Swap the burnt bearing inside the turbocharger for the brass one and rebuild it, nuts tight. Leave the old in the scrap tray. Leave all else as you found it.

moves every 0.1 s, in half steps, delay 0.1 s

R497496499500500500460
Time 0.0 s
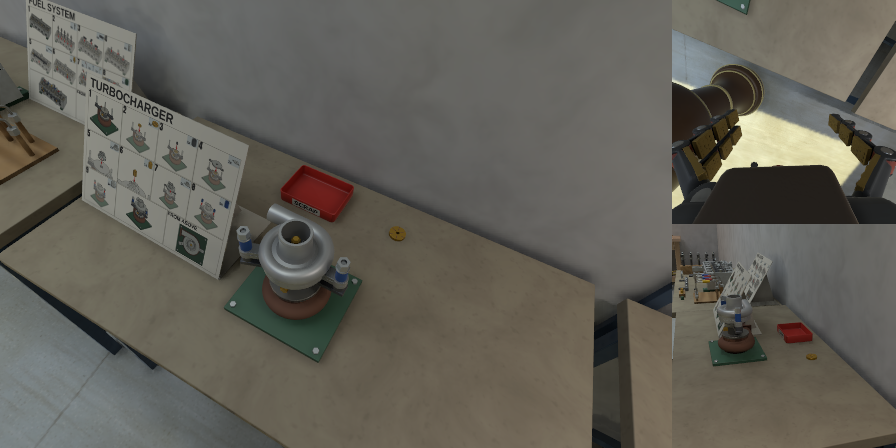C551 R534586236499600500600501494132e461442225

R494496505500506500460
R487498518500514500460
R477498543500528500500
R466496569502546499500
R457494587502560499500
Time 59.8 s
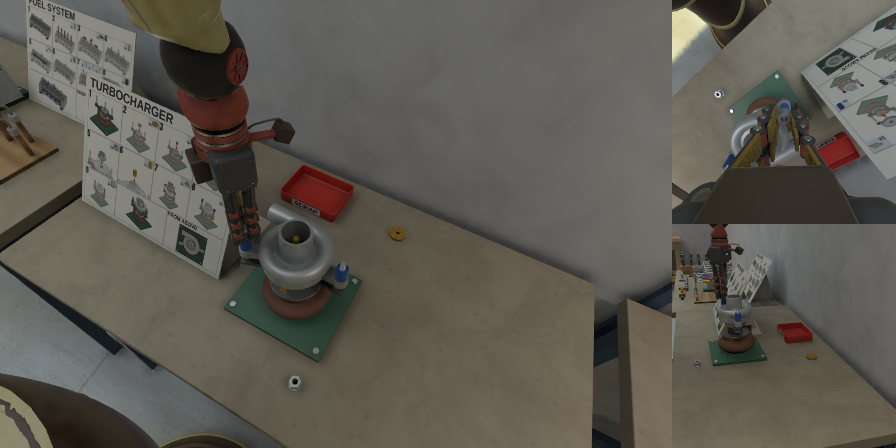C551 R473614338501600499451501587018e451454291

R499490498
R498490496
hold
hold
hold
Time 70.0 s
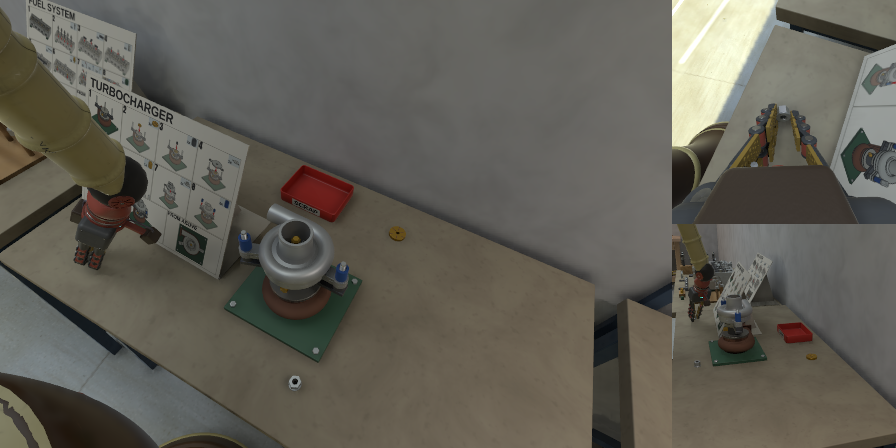C551 R389660350447585504508500600021e425506304

hold
hold
hold
R502498499500500500513
hold
R501496497
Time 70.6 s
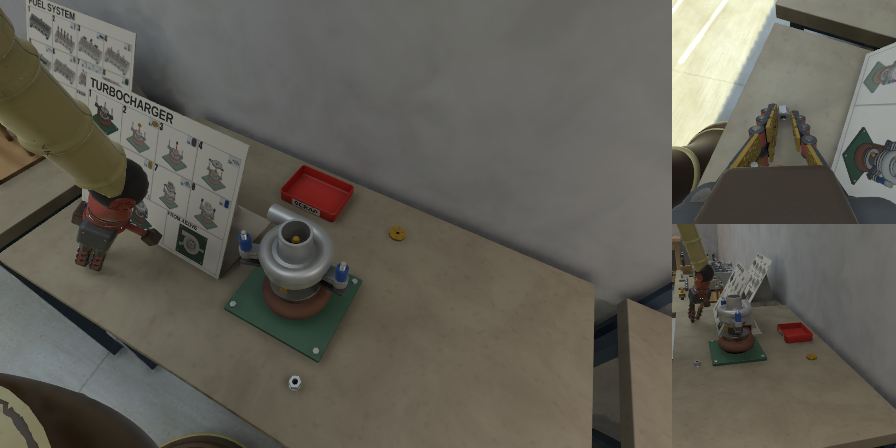C551 R389661350447585504508500600021e425507304

hold
R501496497
hold
hold
hold
R502492499500500496500
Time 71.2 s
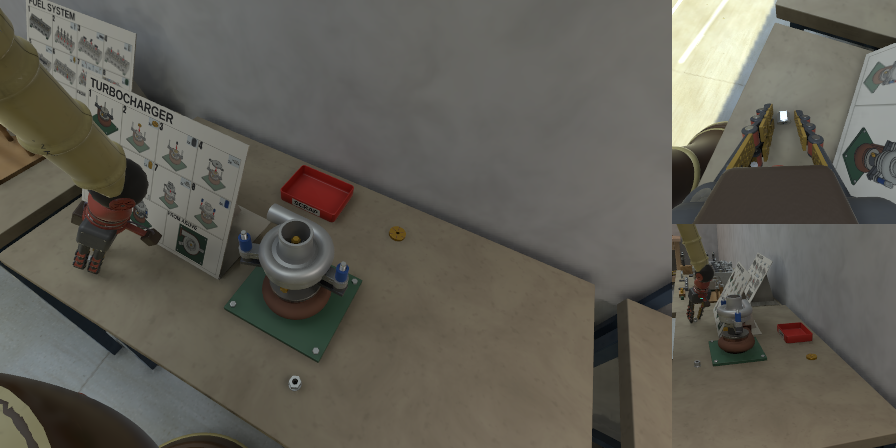C551 R389661349447585504508500600034e425507304

R502486499499500489500
R501480497499500480500
R500480496497500472500
R496486497496500466500
R493494499497500463500
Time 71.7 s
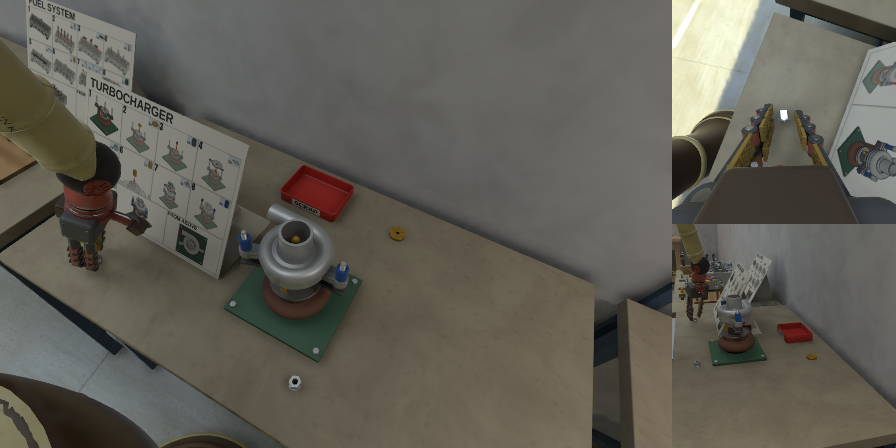C551 R389658349462592503508500600034e420500304

R494498501497498463500
R494498501497500463500
R493498499498500470500
R494496496498500474500
R495496496497500477500
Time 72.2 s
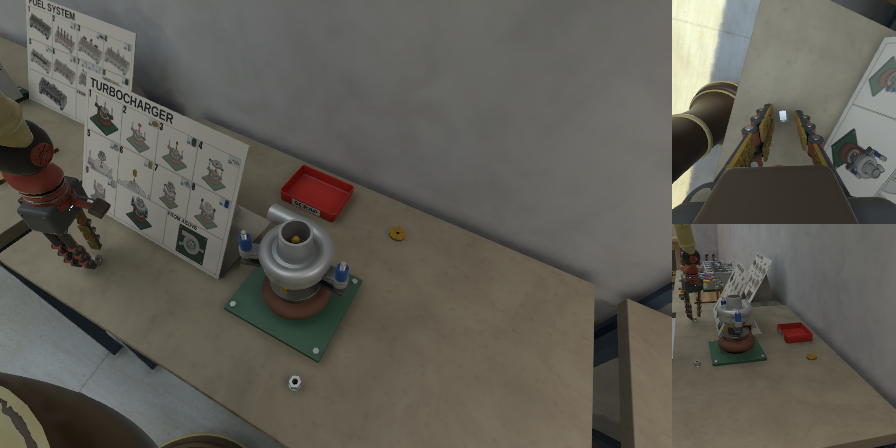C551 R387658350492600501508500600034e403490315

R494498496497500477500
R494500496497500472500
R496500497498500470500
R501506497498500470500
R502508499499500476500
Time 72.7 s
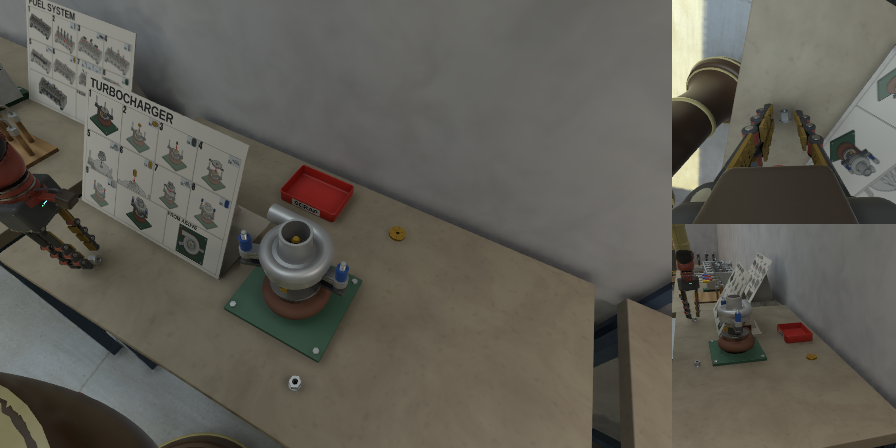C551 R385659349516599498508501600034e390490318

R504508500500500482500
R503504501501500488500
R504502498501500493500
R503500496500500496500
hold
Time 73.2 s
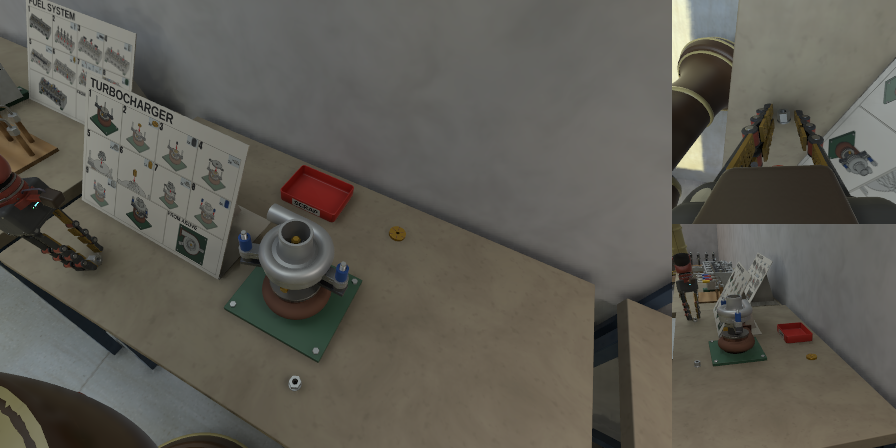C551 R386661350528596498508500600034e383496317

R501498497
hold
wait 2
R501498497
R499502498500500500466
hold
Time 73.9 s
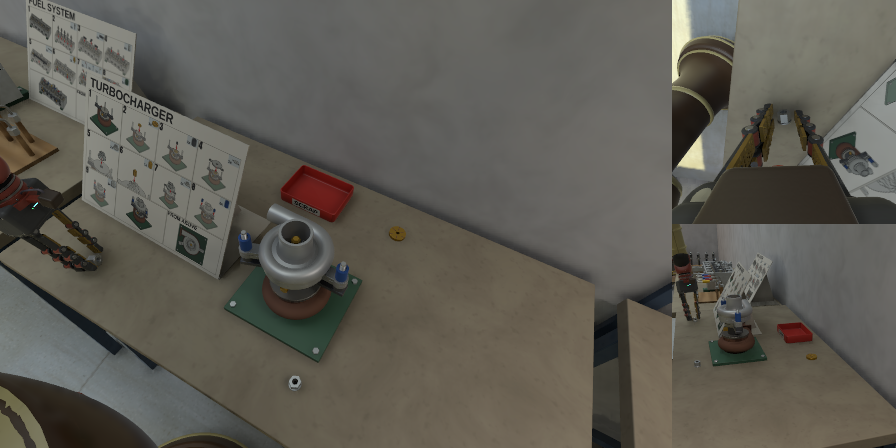C551 R386661350529596498508500600034e383497317

R501500497
hold
hold
hold
hold
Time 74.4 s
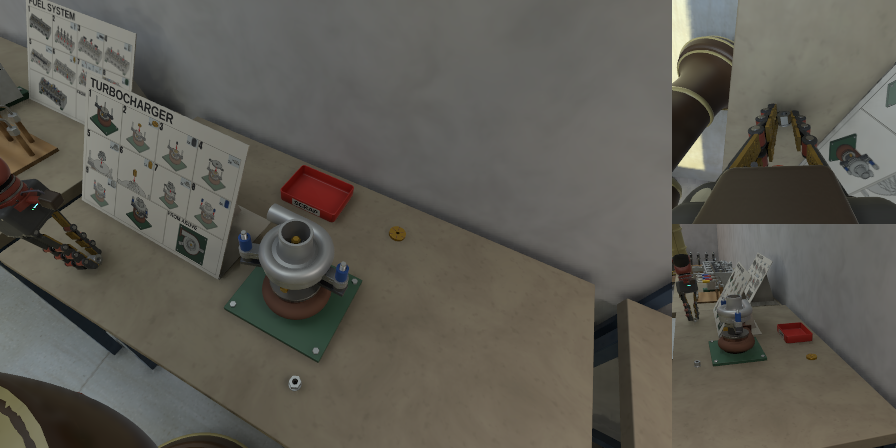C551 R385662350529596498508500600021e382497317

hold
R501486497
R501474497501500502500
R502472499502502508500
R504478498501502515500
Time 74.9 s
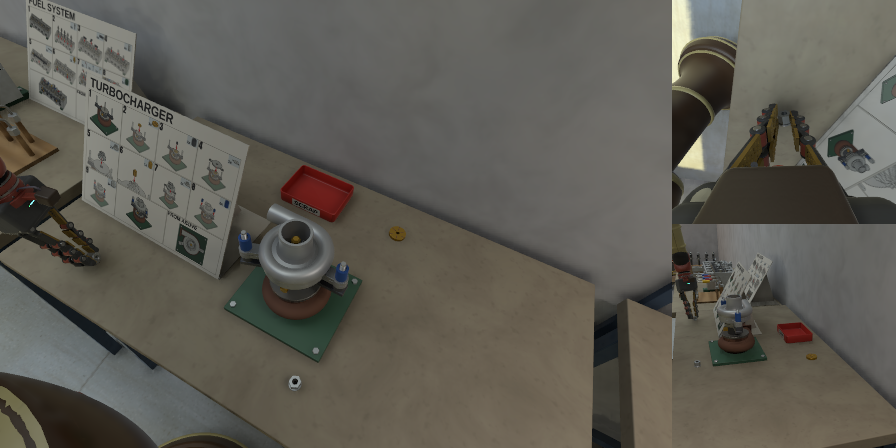C551 R385659350528596498508500600019e383495317

R504488498501504524500
R502492499502504530500
R503496501502504530500
R503496501503504528500
R503498501504504525500
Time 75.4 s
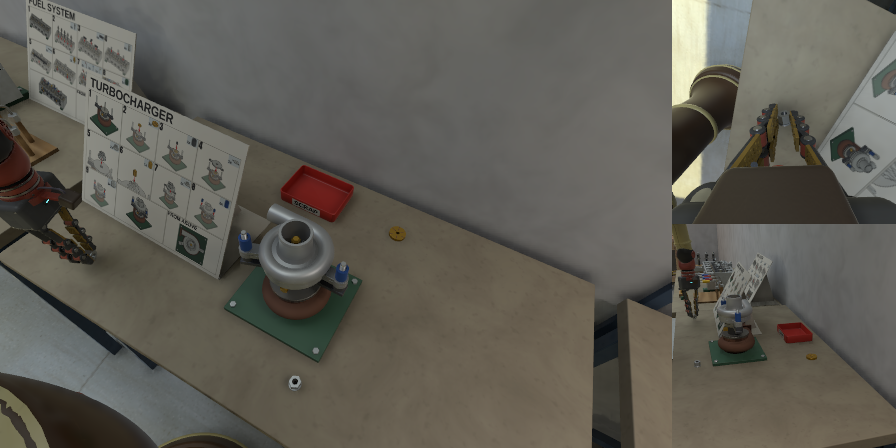C551 R385657350505600499511501599019e392488319

R504498500504504525500
R504496500503504523500
R503494501504504525500
R502494499506504529500
R502496499506504533500
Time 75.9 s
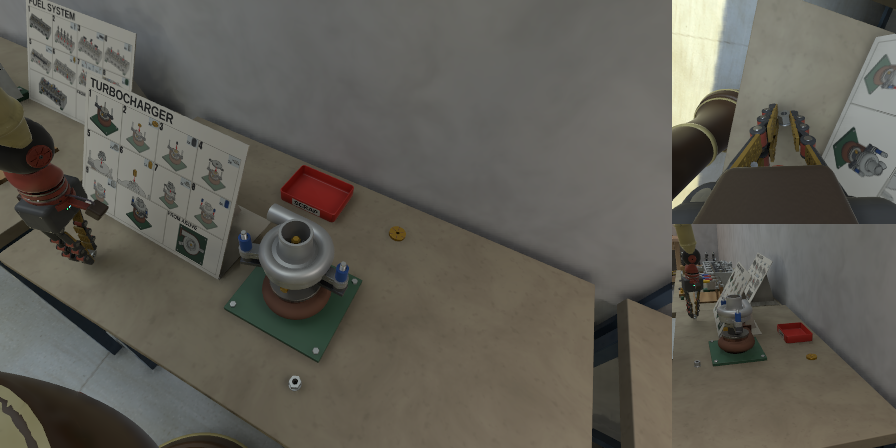C551 R386657350486599501515501599019e404489316

R502496499506504535500
R503496501507506537500
R500496500507506537500
R500496500509506536500
R502496499508504534500e544538493
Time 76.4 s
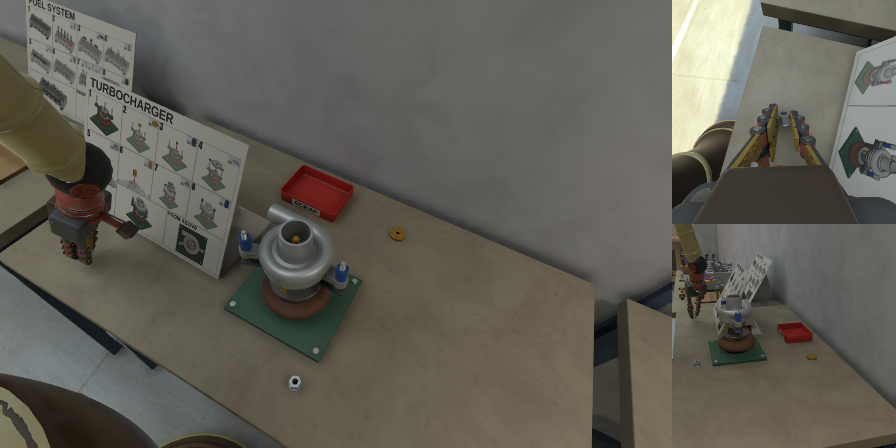C551 R386657350457590508519501598019e419499303

R503494501507504532500
R503496501507504528500e533534517
R503500501506504521500e525530523
R502510499505502513500
R501516497502502508500
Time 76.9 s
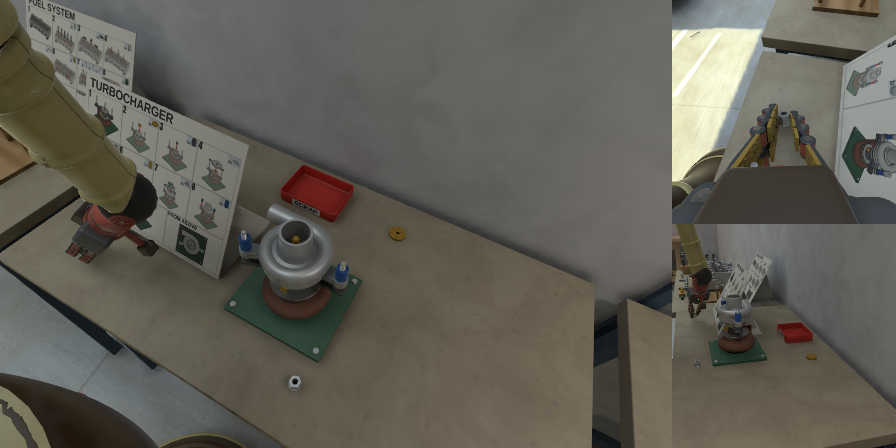C551 R386657351436575515523500597019e428507303

R501512497
R501508497
R501504497
R501502497
hold
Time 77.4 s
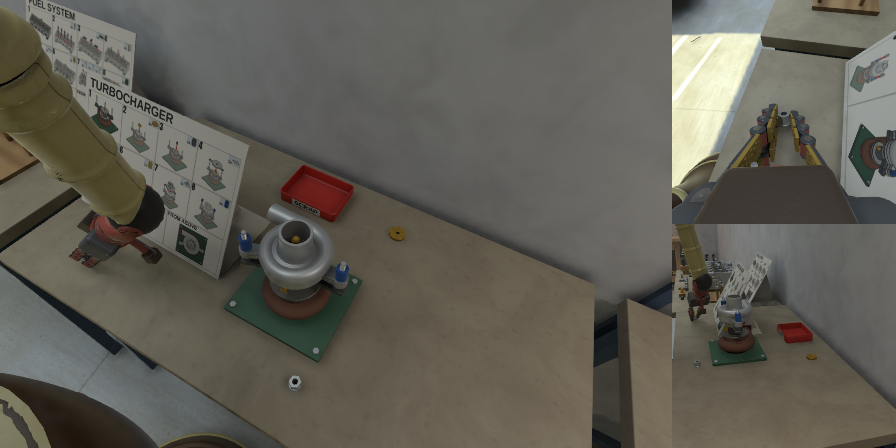C551 R386661351434573516524500597019e429511304

hold
R504498498500500500517
hold
R501498497
hold
hold
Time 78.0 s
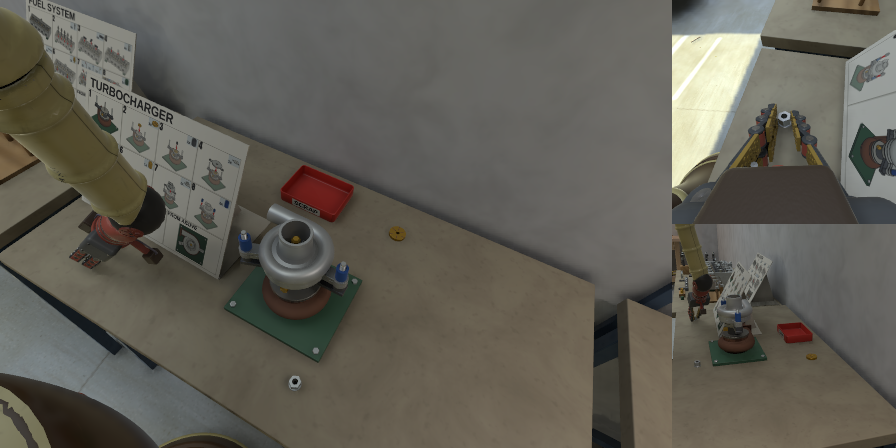C551 R386661351433573516524500597022e430512304

hold
hold
hold
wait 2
R504482498
R505462497499500498500
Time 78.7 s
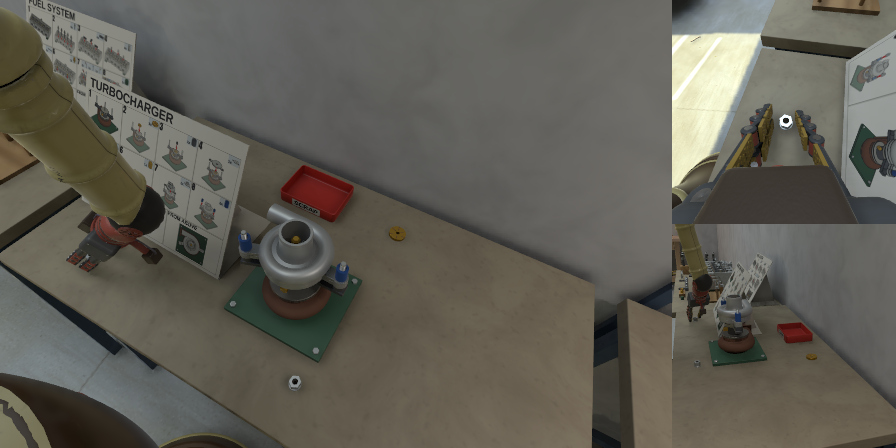C551 R386661351434573516524500597036e429512304

R516434496499500494500
R529414492498500487500
R547402492495502482500
R560404490492502475500
R571408491492502471500
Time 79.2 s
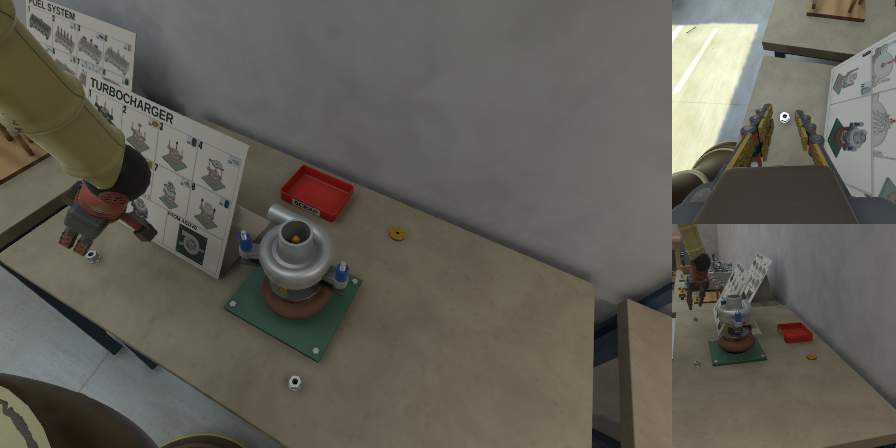C551 R394641350442580516525499597036e430493298

R578414490491502469500
R583420487489502470500
R588424487489502470500
R592428487488502468500
R596432485488502468500
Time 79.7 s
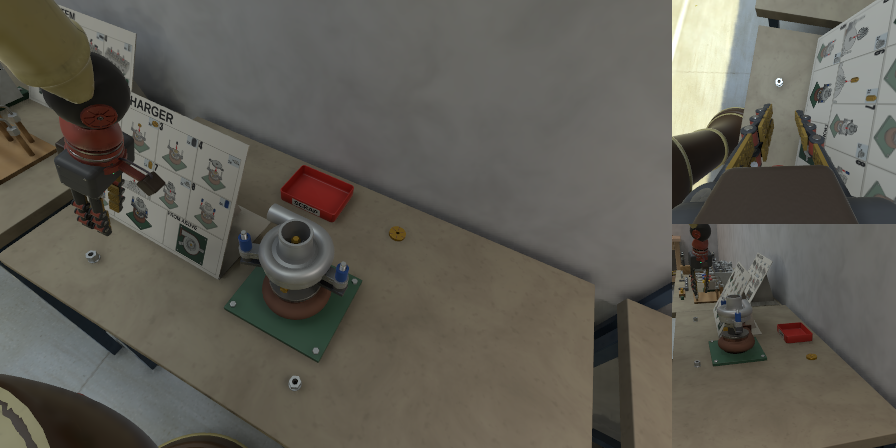C551 R412622347464593511527499596036e431466289

R599436483488502468500
R601440482488502468500
R604444483489502470500
R605450482491502473500
R607458481493502481500
